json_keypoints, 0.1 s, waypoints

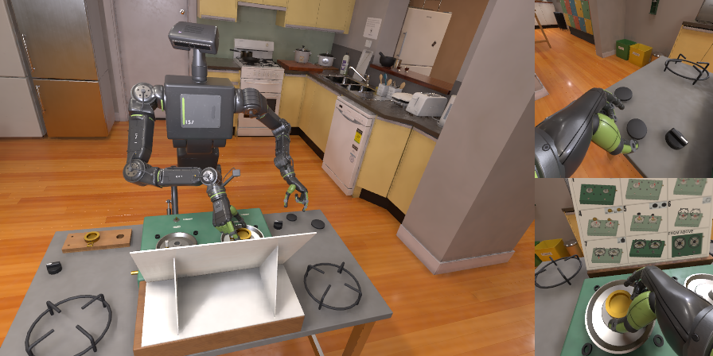R 548 105 107, 24 60 -76, 93 -37 1, 49, tips 15 3 125, 15 90 126, 6 43 73, -10 41 62, -21 39 58. L 350 391 48, 56 -31 -77, -49 -87 -1, 44, tips 15 -6 124, 15 -87 126, 6 -44 74, -10 -40 66, -22 -39 60. Camera 1334 -94 799, -82 28 -50, 26 96 11
{"right": {"points": [518.4, 32.4, 198.0, 515.8, 117.2, 106.5, 579.7, 92.0, 107.1], "thumb": [15.2, 3.1, 124.6], "index": [14.7, 90.2, 125.5], "middle": [6.2, 43.4, 73.2], "ring": [-9.9, 40.9, 61.8], "little": [-21.2, 38.8, 57.9]}, "left": {"points": [283.3, 428.2, 140.4, 334.7, 363.1, 47.8, 366.2, 419.0, 48.3], "thumb": [15.1, -6.1, 124.3], "index": [15.3, -86.8, 125.6], "middle": [6.0, -43.7, 74.3], "ring": [-10.1, -40.0, 66.3], "little": [-21.6, -39.3, 59.8]}}

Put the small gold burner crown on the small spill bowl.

{"right": {"points": [513.3, 10.0, 212.7, 512.8, 93.0, 120.7, 570.4, 70.2, 120.7], "thumb": [15.2, 9.1, 124.6], "index": [15.7, 84.2, 125.5], "middle": [6.2, 43.4, 72.2], "ring": [-9.9, 40.9, 64.8], "little": [-20.7, 38.8, 58.3]}, "left": {"points": [283.1, 428.3, 139.9, 335.0, 363.7, 47.5, 366.4, 418.7, 48.5], "thumb": [15.1, -6.6, 124.3], "index": [15.3, -87.0, 125.6], "middle": [6.0, -43.7, 74.4], "ring": [-10.0, -40.0, 66.5], "little": [-21.4, -39.3, 59.8]}}
